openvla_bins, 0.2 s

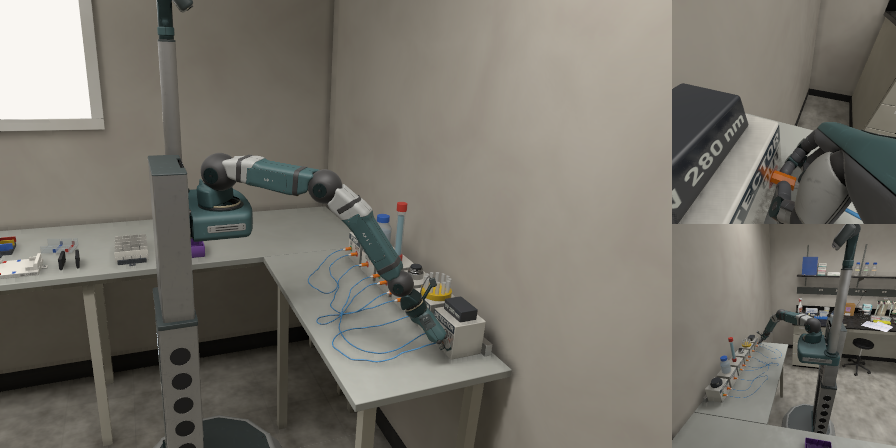R 325 358 1580, 42 61 68, 33 59 -74, 0, tips 15 36 105, 18 58 110, 7 45 63. Camera 897, 4 -94 -34

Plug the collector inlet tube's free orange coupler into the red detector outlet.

125 130 125 127 129 128 0 128 128 128 128 128 128 128 128 128
